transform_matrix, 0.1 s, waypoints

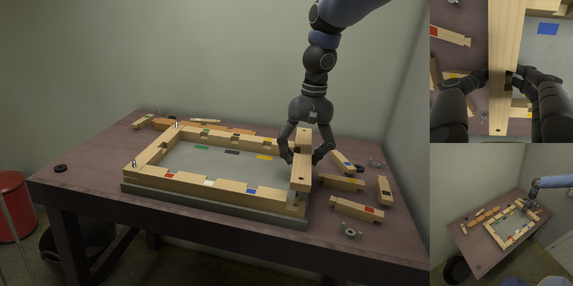R 607 -616 109, -1 0 -100, 3 100 0, 39, tips 0 -31 176, 15 30 178, -15 30 178. Base. Camera -142 -558 499, 87 22 -45, 26 -97 3
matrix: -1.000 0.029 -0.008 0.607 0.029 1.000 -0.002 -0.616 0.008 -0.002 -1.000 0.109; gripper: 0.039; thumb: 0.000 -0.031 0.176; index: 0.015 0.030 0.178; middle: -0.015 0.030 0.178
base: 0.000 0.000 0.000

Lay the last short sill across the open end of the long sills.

matrix: -1.000 0.030 -0.007 0.607 0.030 1.000 -0.002 -0.616 0.007 -0.002 -1.000 0.097; gripper: 0.025; thumb: 0.000 -0.003 0.165; index: 0.015 0.007 0.171; middle: -0.015 0.007 0.170
base: 0.000 0.000 -0.001
